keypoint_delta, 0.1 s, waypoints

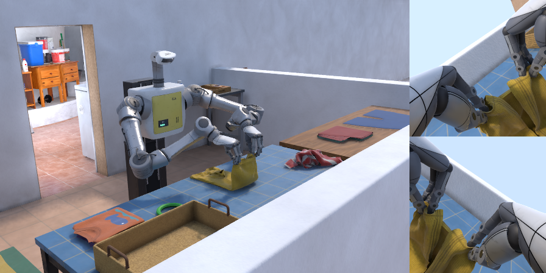R 137 651 1811, 31 95 -6, 83 -30 -48, 0, tips 17 40 135, 26 55 136, 2 54 136, -11 50 131. L 228 652 1903, 6 95 -31, -48 30 83, 0, tips 17 -41 135, 26 -52 135, 3 -52 136, -11 -50 131. Base. Camera 810, -1 28 96, 100 3 0

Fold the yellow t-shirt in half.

R501499500497500500497501500t505539480i492476488m504487493r500502501 L500499500499501501499501501t505460480i493521489m502511493r500499500 B500501500
